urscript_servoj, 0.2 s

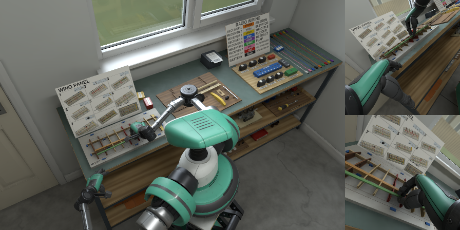R joints 90 36 -90 126 36 -108 114, 469 -80 922, 20 -1 -98, 85 -49 18, 1, tips 15 38 125, 24 53 126, 6 55 125, -10 43 56, -22 41 51. L joints 48 85 -58 118 124 -36 -42, 423 205 873, -4 -36 -93, -62 74 -26, 96, tips 15 12 123, 21 -106 124, 4 -106 125, -13 -107 122, -28 -104 102. Torso joints 222. Base. Camera -156 567 2106, 34 -57 -75, -84 -55 4
servoj([1.5682, 0.6247, -1.5751, 2.1948, 0.6339, -1.8785, 1.9900]) # right
rq_move(253) # right
set_thumb([0.015, 0.038, 0.125]) # right
set_index([0.024, 0.053, 0.126]) # right
set_middle([0.006, 0.055, 0.125]) # right
set_ring([-0.010, 0.043, 0.056]) # right
set_little([-0.022, 0.041, 0.051]) # right
servoj([0.8455, 1.4871, -1.0115, 2.0610, 2.1684, -0.6291, -0.7411]) # left
rq_move(0) # left
set_thumb([0.015, 0.012, 0.123]) # left
set_index([0.021, -0.106, 0.124]) # left
set_middle([0.004, -0.106, 0.125]) # left
set_ring([-0.013, -0.107, 0.122]) # left
set_little([-0.028, -0.104, 0.102]) # left
set_torso([0.222])
set_base([0.000, 0.000, 0.0000])

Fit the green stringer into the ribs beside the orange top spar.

servoj([1.5683, 0.6259, -1.5748, 2.1954, 0.6341, -1.8777, 1.9893]) # right
rq_move(255) # right
set_thumb([0.020, 0.059, 0.116]) # right
set_index([0.020, 0.039, 0.120]) # right
set_middle([0.006, 0.047, 0.122]) # right
set_little([-0.021, 0.041, 0.051]) # right
